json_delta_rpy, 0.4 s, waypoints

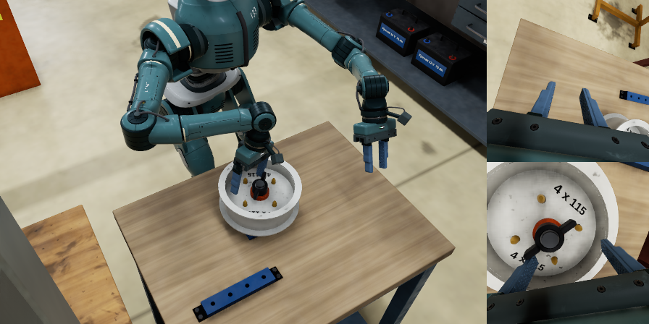R 443 -246 140, 3 -25 -97, 15 -96 25, 106. L 670 7 204, 48 -29 -83, -21 -95 22, 42. Base. Camera 1050 -805 1137, -50 44 -75, 66 75 0

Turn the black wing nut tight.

{"right": {"position": {"x": 26.3, "y": 21.5, "z": -14.0}, "rotation": {"roll": 13.6, "pitch": 2.3, "yaw": 0.3}}, "left": {"position": {"x": -0.1, "y": -0.6, "z": 0.3}}}
